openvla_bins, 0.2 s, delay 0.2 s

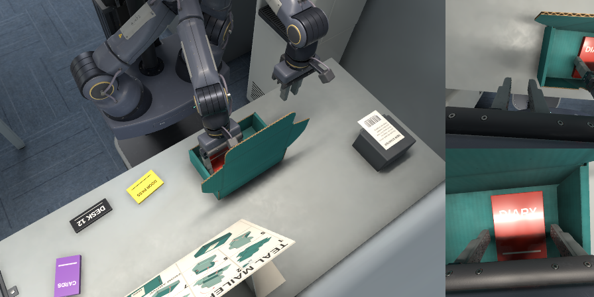R 8 35 1003, 16 68 71, -83 49 -28, 96. L 181 -152 941, -1 49 87, -83 49 -28, 26. Base. Camera 1689, 1 -48 -88

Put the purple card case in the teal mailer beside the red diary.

118 123 99 118 121 109 223 128 128 128 128 128 128 60 128 128 128
